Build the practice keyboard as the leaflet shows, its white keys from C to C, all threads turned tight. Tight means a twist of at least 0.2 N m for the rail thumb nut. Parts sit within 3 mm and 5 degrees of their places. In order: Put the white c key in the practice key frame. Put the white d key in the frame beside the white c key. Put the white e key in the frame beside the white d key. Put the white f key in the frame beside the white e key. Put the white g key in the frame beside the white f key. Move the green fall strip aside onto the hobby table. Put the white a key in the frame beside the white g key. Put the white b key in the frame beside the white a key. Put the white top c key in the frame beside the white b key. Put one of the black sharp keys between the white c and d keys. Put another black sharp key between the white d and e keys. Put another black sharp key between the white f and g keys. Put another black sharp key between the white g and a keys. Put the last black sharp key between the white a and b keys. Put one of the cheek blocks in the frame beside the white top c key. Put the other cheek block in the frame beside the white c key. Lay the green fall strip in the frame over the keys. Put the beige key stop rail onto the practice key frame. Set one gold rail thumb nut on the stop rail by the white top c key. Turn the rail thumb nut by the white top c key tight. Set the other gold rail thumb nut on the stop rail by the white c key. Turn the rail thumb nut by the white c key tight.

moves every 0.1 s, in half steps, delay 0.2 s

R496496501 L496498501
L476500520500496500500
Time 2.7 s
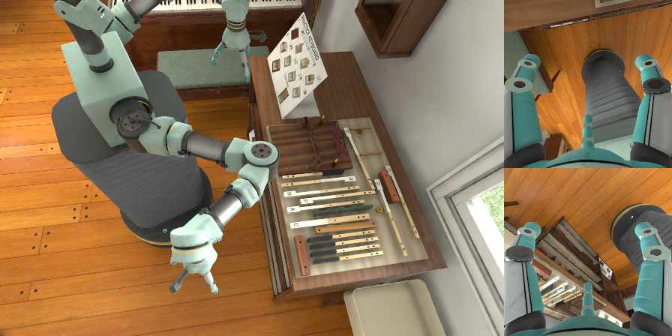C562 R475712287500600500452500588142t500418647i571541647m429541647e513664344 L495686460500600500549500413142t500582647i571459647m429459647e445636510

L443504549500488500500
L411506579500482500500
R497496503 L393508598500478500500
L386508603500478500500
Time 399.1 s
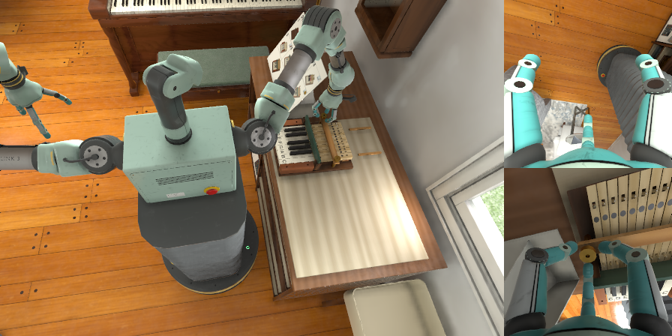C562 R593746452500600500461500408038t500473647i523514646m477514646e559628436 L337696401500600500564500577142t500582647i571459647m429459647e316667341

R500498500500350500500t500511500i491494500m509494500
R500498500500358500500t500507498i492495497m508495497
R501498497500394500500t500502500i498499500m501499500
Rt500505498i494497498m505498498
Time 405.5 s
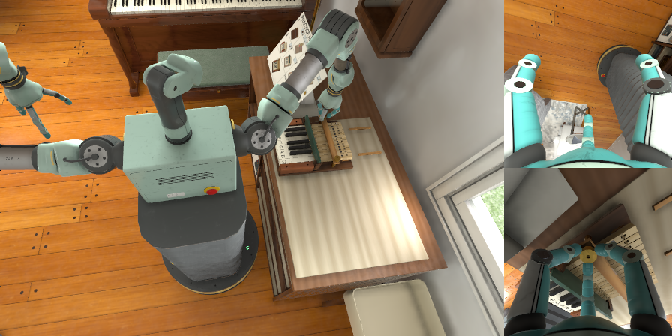C562 R593747452500600500560500420025t500480646i518511646m482510646e567627428 L337696401500600500564500577142t500582647i571459647m429459647e316667341

Rt500523487i472483480m529484480
Rt500517491i479487487m522488486
Ri480487488
Rt500516492m522489487
hold
R502494499
hold
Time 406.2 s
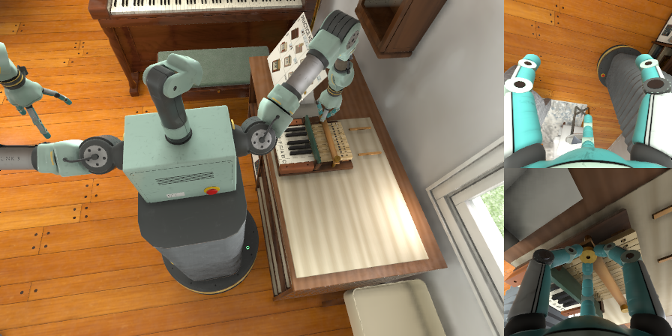C562 R593747453500600500563500422020t500482646i515510645m484509645e568627428 L337696401500600500564500577142t500582647i571459647m429459647e316667341

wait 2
R501496497502546499500
R501496497502590499500t500519489i477486484m525487483
R501496497502628499500t500521488i474484482m527485481
R502496499500644500500t500522487i473484481m528484480
R502494499501650502500i473484480
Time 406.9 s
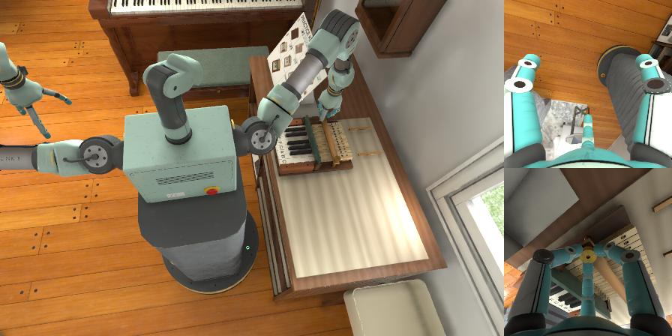C562 R593747452500600500549500413020t500482646i516509645m484509645e567627429 L337696401500600500564500577142t500582647i571459647m429459647e316667341

R502496499500652500500t500522487
R501494497502652499500
R501494497502650499500
R501494497502650499500t500522487i472484480m528483479
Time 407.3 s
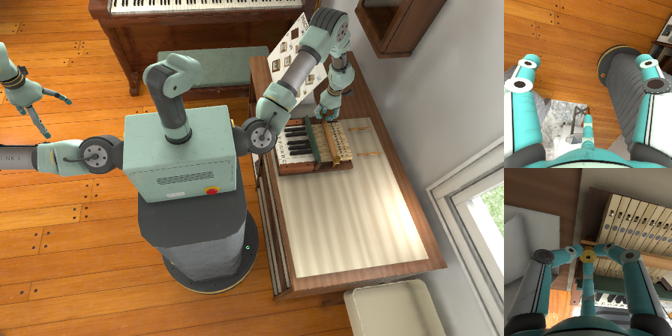C562 R593747453500600500463500407020t500483645i516509645m485509645e558629437 L337696401500600500564500577142t500582647i571459647m429459647e316667341

R501494497500650500500
R501494497500650500500e441540550
R501494497500652500500
R501494497502652499500
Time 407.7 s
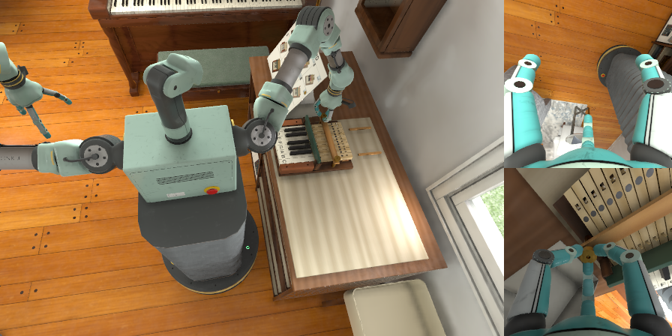C562 R593747453500600500407500463020t500483645i516509645m485509645e550633444 L337696401500600500564500577142t500582647i571459647m429459647e316667341

R501494497502652499500
R501494497502650499500e445554540
R499494498502650499500
R499494498502650499500i471485479
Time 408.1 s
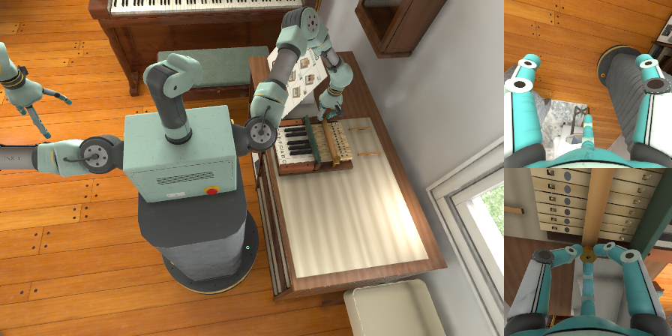C562 R593747452500600500405500533020t500483645i516509645m485509645e543639450 L337696401500600500564500577142t500582647i571459647m429459647e316667341

R501494497500652500500e458558528
R501494497501652502500
R502494499501652502500t500517491i478488486m522486486
R500494500502652499500t500506497i492495496m508495496e465558519
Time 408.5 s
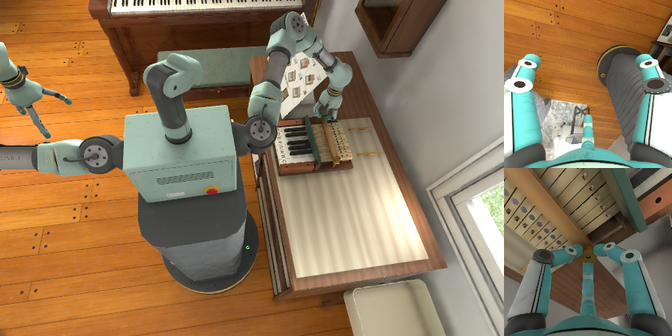C562 R593747452500600500468500595020t500483645i515510645m485509645e534650456 L337696401500600500564500577142t500582647i571459647m429459647e316667341

R500494500502644499500t500499500i501500500m500501500
R499496498502606499500t500498500i501501500m498501500
R501496497500562500500t500498500i502502500m497502500
Rt500497500i502503500m497502500
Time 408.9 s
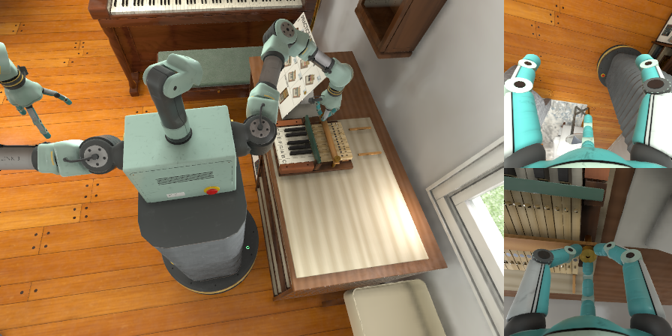C562 R593747453500600500537500593023t500481646i517509646m484509646e531656458 L337696401500600500564500577142t500582647i571459647m429459647e316667341

Rt500495500i505503500m495502500
hold
Rm497501501
R501498497500492500500t500498501i501501501m498501501
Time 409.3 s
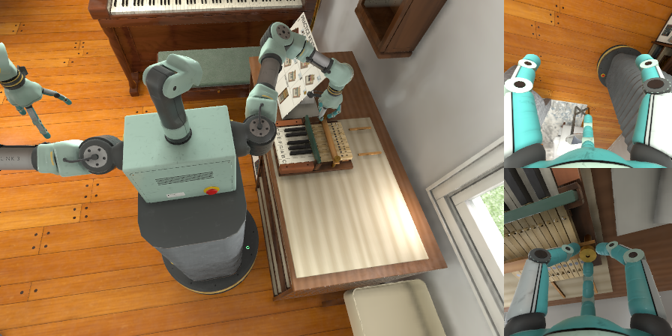C562 R593746453500600500560500580031t500477646i520512646m480512646e529659459 L337696401500600500564500577142t500582647i571459647m429459647e316667341

R501498497500454500500
R499498498500412500500e514462492
R499498498500376500500
R502498499500358500500
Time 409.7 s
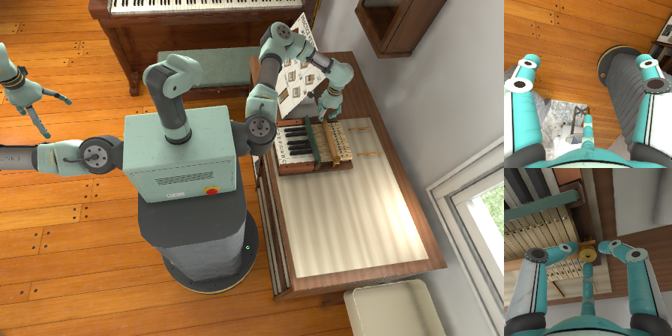C562 R593746452501600500552500586038t500473647i523514647m477513647e530658458 L337696401500600500564500577142t500582647i571459647m429459647e316667341

R502498499500352500500e533446480
R502498499500350500500
R500498500500348500500
R501498497498348501500e543446471
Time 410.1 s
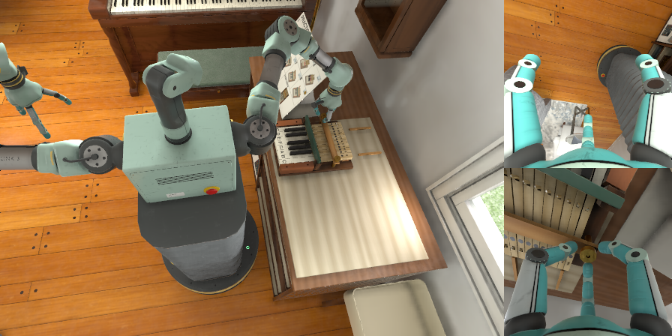C562 R593747452501600500490500600038t500473647i523514647m477513647e533651456 L337696401500600500564500577142t500582647i571459647m429459647e316667341

R501498497498348501500
R502498499500350500500
R502498499500350500500
R500498500500348500500e552452459
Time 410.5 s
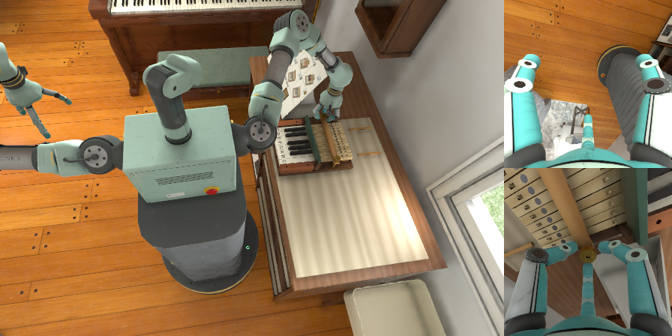C562 R593747452500600500421500561038t500473647i523514647m477513647e540642452 L337696401500600500564500577142t500582647i571459647m429459647e316667341

R500498500500348500500
R500498500500348500500
R502498499500350500500
R502498499500350500500
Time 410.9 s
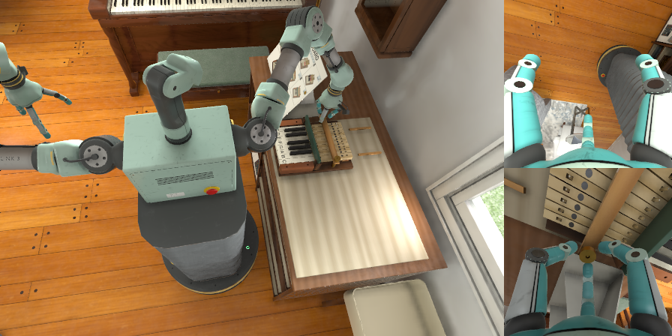C562 R593747452500600500403500475038t500473647i523514647m477513647e551633444 L337696401500600500564500577142t500582647i571459647m429459647e316667341

R500498500500350500500
R500498500500350500500
R500498500500350500500
R499498498500350500500t500505500i496497500m504498500
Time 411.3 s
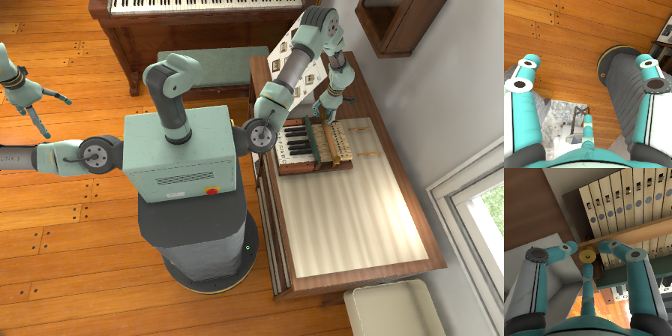C562 R593747452500600499443500418038t500473647i523514647m477513647e557629438 L337696401500600500564500577142t500582647i571459647m429459647e316667341

R499498498500350500500t500509500i493496500m507496500
R501498497500356500500t500508497i491494496m510495496
R502498499500394500500t500503500i497498500m503499500
R502498499500438500500t500502499i498499499m502499499
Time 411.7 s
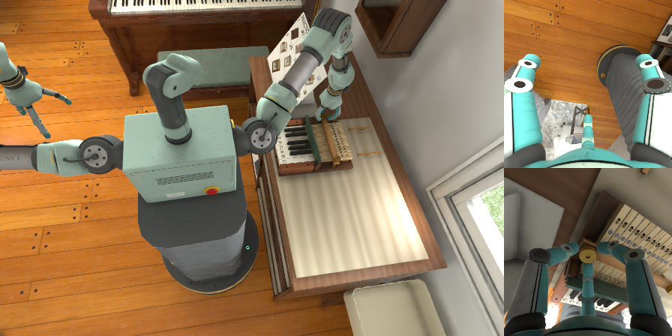C562 R593747452500600499520499402030t500478647i520512647m480512647e564627432 L337696401500600500564500577142t500582647i571459647m429459647e316667341

Rt500513495i486492493m514492493
Rt500522489i476485484m526486484
Rt500519491i479487487m523487486
Rt500517491
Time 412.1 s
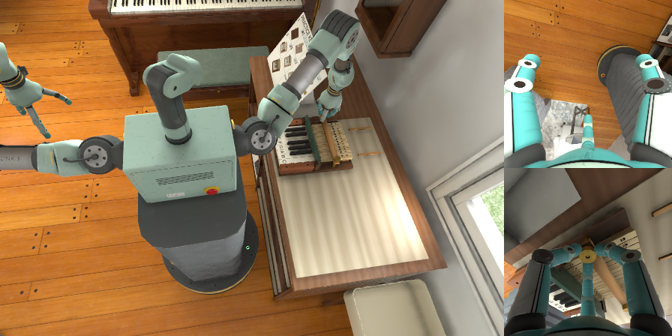C562 R593747453501600500561499421022t500481646i516510646m483509646e568627428 L337696401500600500564500577142t500582647i571459647m429459647e316667341

R501496497501508502500
R501496497501546502500
R501496497500588500500i480487487
R501496497502624499500
